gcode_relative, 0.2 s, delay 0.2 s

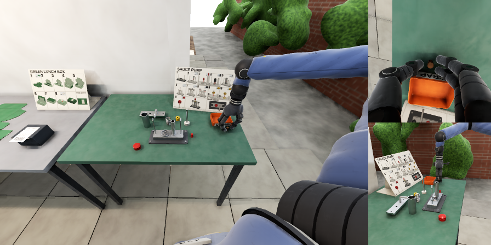R 592 -504 30, 0 0 -100, 21 98 0, 28, tips 0 -26 177, 15 25 178, -15 25 179. Camera 133 -38 607, 69 -26 -67, -36 -93 0

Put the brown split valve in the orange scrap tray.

G91 G1 X0.1 Y0.0 Z0.0 A0.0 B0.0 C0.0 S12.5
M100 (thumb) 0.0 3.5 0.0
M100 (index) 0.0 -3.2 0.0
M100 (middle) 0.0 -3.9 0.1
